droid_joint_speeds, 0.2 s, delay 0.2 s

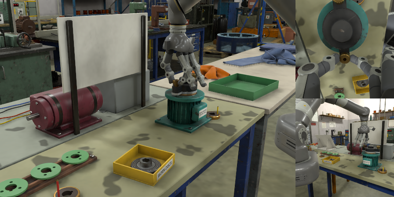R joints -64 43 -57 87 12 83 131, 592 269 197, 0 -1 -100, -89 -45 0, 22, tips 0 -24 175, 30 104 173, 0 22 178, -30 105 172. Torso joints 721. Camera -474 720 495, 91 -29 -31, -30 -95 1

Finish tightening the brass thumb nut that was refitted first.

[0.00, 0.00, 0.00, 0.00, 0.00, 0.00, 0.00, 0.79, 0.000, -0.020, 0.002, 0.000, 0.011, -0.008, 0.000, 0.024, 0.003, 0.000, 0.011, -0.006, 0.000]
